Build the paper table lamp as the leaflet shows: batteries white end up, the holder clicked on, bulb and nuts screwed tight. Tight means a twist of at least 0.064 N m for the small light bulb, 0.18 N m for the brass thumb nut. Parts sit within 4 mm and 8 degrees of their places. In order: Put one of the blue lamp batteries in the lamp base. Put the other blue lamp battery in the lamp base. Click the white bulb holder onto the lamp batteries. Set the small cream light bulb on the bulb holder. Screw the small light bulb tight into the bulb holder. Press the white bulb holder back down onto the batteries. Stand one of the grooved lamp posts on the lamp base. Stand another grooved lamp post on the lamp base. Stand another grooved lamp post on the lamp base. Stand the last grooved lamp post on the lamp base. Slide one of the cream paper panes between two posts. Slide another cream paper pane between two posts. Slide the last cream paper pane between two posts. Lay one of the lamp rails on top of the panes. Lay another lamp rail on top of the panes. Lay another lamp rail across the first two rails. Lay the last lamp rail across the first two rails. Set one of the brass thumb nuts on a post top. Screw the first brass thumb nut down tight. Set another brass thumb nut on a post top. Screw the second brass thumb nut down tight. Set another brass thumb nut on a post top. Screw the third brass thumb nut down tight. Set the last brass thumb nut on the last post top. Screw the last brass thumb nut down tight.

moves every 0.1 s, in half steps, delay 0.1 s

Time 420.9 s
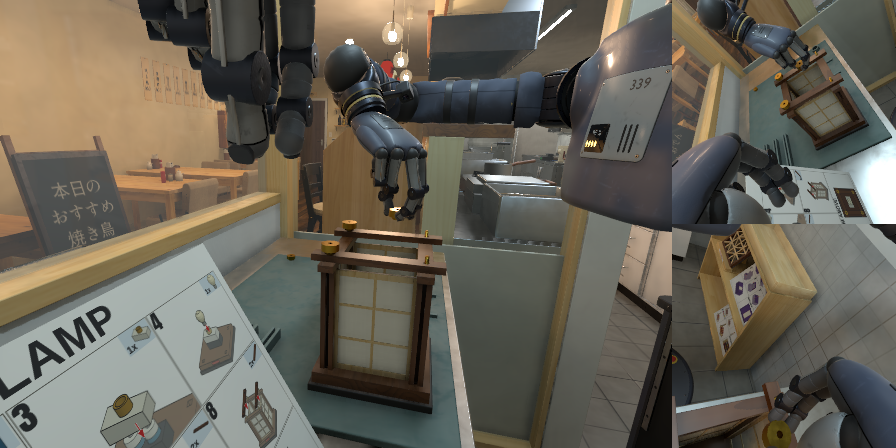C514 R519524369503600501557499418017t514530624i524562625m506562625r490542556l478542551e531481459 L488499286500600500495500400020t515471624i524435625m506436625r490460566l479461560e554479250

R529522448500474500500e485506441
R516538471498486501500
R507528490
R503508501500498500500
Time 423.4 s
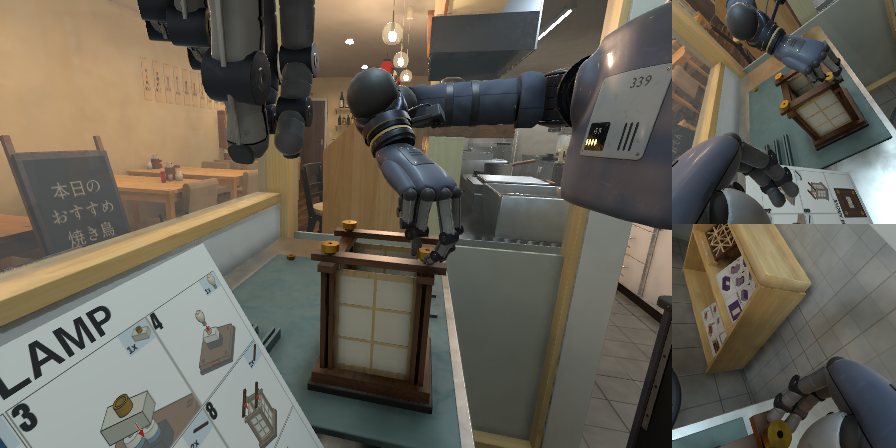C514 R526534356504600501542499409017t513530624i525561625m506562625r490543556l478542551e529483453 L488499286500600500495500400020t515471624i524435625m506436625r490460566l479461560e554479250

R501502502500574500500i498492497
R503502501498570501500m500494498
R503502503500566500500e505490511
R503502503502566499500e499542507
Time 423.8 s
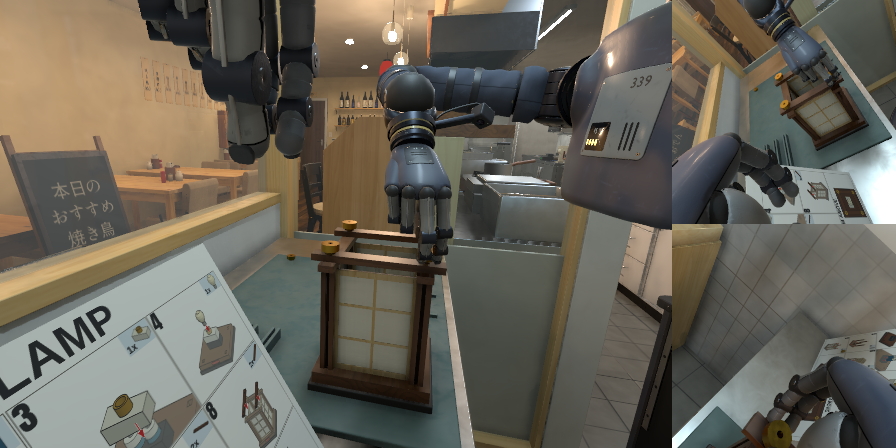C514 R526535356504600498488499401017t514530624i524561625m506562625r490543556l478542551e531470459 L488499286500600500495500400020t515471624i524435625m506436625r490460566l479461560e554479250

R503502501500576500500e492570492
R501502502501588502500
R502502499501596502500
R502502499500602500500
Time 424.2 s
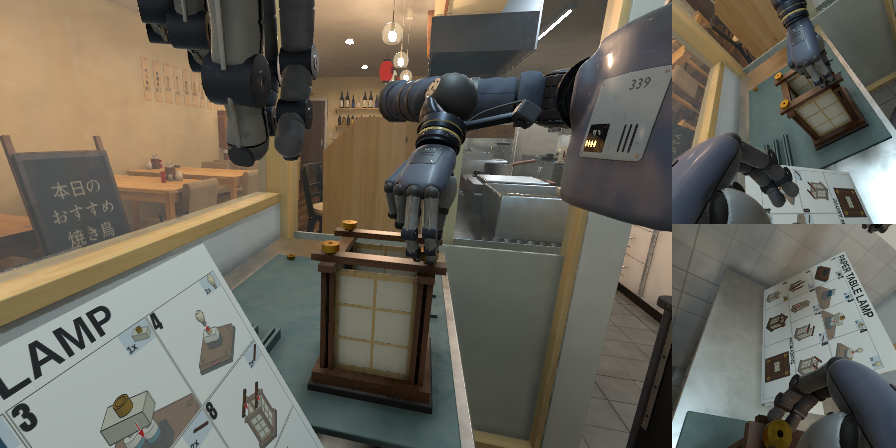C514 R526534356503600497436499423017t514530624i525562625m506562625r490543556l478542551e530480457 L488499286500600500495500400020t515471624i524435625m506436625r490460566l479461560e554479250

R502502499500606500500
R501502497502606499500e483510387
R503502497504606498500t504513497e488470380
R501502497504606500500e495464386
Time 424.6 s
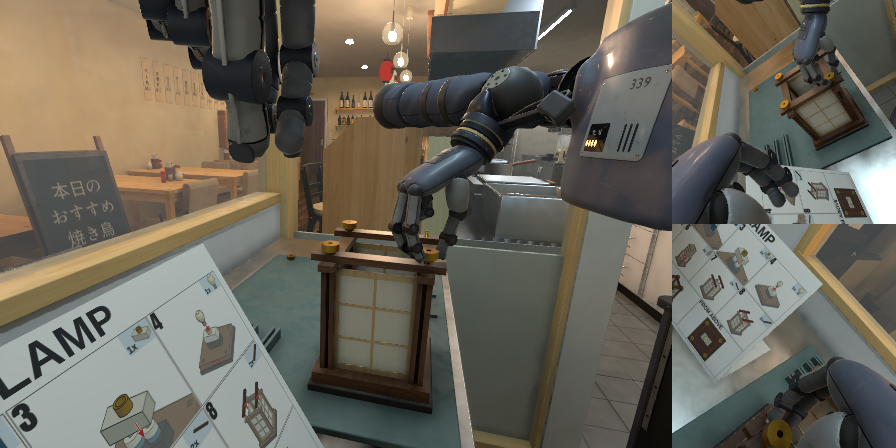C514 R526534356500600495400499491017t514530624i524562625m506562625r490543556l478542551e526484438 L488498286500600500495500400020t515471624i524435625m506436625r490460566l479461560e554479250

R501500497504590500500
R502502499503570501500e505496437
R503502501502542499500e504480461 Le501498502
R502500499502516499500
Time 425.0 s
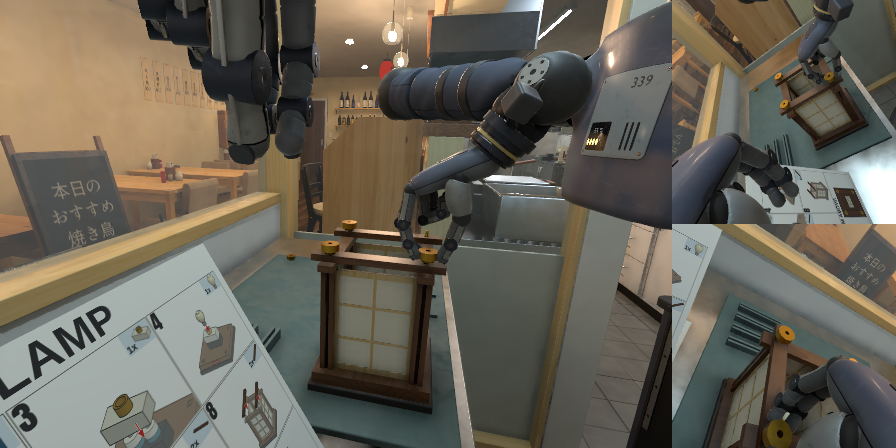C514 R526535356496600497417499555017t514530624i524562625m506562625r490543556l478542551e526479419 L488499286500600500495500400020t515471624i524435625m506436625r490460566l479461560e554478250

R502500499
hold
Rt504512497i498492498
Rt502506499i499497499m500497499
